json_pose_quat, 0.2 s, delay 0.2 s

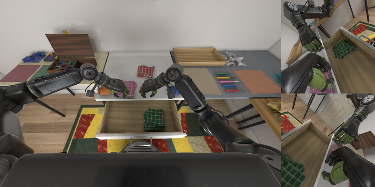R 414 -46 880, 10 -1 -100, 4 100 -1, 25, tips 15 27 125, 21 67 125, 4 67 125, -12 68 122, -27 69 110. L 409 122 884, 4 -1 -100, -4 100 -1, 25, tips 15 -27 124, 21 -67 126, 4 -67 125, -13 -67 122, -27 -69 109. Base. Head 0 55. Camera 94 1 1363, 57 0 -82, 0 -100 0
{"right": {"position": [0.414, -0.046, 0.880], "rotation": [0.049, 0.018, 0.999, -0.005], "gripper": 0.025, "thumb": [0.015, 0.027, 0.125], "index": [0.021, 0.067, 0.125], "middle": [0.004, 0.067, 0.125], "ring": [-0.012, 0.068, 0.122], "little": [-0.027, 0.069, 0.110]}, "left": {"position": [0.409, 0.122, 0.884], "rotation": [0.022, -0.019, 1.000, -0.004], "gripper": 0.025, "thumb": [0.015, -0.027, 0.124], "index": [0.021, -0.067, 0.126], "middle": [0.004, -0.067, 0.125], "ring": [-0.013, -0.067, 0.122], "little": [-0.027, -0.069, 0.109]}, "base": [0.000, 0.000, 0.000], "head": [-0.002, 0.961]}

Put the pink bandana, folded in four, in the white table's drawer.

{"right": {"position": [0.427, 0.003, 0.881], "rotation": [0.058, 0.015, 0.998, -0.004], "thumb": [0.015, 0.028, 0.124], "index": [0.021, 0.066, 0.125], "little": [-0.027, 0.068, 0.110]}, "left": {"position": [0.468, 0.161, 0.885], "rotation": [0.001, -0.017, 1.000, -0.002], "gripper": 0.024, "index": [0.021, -0.067, 0.125]}, "head": [-0.004, 0.961]}
